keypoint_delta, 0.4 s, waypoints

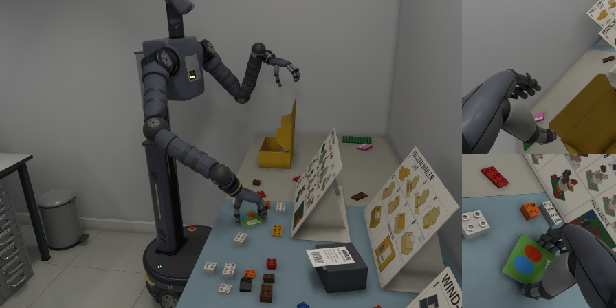R 32 712 1218, 0 100 0, 93 0 36, 74, tips 15 2 124, 21 90 126, 4 92 125, -12 91 122, -28 90 109. L 260 339 1847, 29 94 -18, -80 34 50, 72, tips 15 -4 125, 21 -91 125, 4 -91 125, -13 -91 122, -27 -93 108. Base. Camera 726, -2 36 93, 100 5 0

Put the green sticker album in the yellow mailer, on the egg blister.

R500501500515500505482501493t500515500i500494500m500500500r500497500l500500500 L500500500t500500500i500500500m500499500r500500500l500500500 B500500500
